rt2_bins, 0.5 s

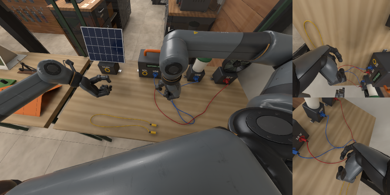R 361 -158 160, 35 38 -86, -37 -78 -50, 11, tips 17 27 107, 26 65 109, 6 44 75, -13 40 66. L 468 76 157, 14 -98 -17, 28 -13 95, 11, tips 17 -27 108, 26 -66 109, 6 -44 75, -13 -40 67. Base. Head -14 58. Camera 117 -17 545, 51 -13 -85, -24 -97 0

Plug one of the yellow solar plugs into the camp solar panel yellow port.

0 109 145 117 113 140 57 225 128 128 128 128 128 128 128 128 128 128 128 128 128 128 128 128 128 128 227 128 128 128 128 128 128 128 128 128 128 128 128 128 128 128 128 128
